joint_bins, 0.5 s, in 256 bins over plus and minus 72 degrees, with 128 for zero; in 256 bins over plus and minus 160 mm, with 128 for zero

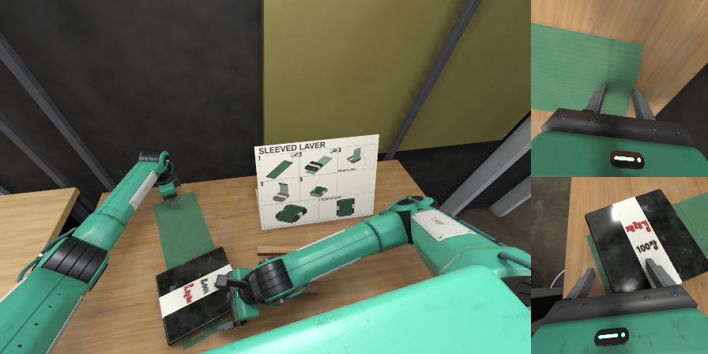R joints 45 32 -100 123 -154 46 13, 312 53 53, 10 65 -75, 99 -4 10, 94. L joints 53 10 -46 44 -138 86 123, 732 184 14, -4 0 -100, 98 20 -4, 49. Torso joints 746. Base. Camera 129 -21 736, 65 -17 -74, -26 -97 0

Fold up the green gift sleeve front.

128 128 128 128 128 128 128 218 126 129 128 132 128 128 130 115 128 128 128 128
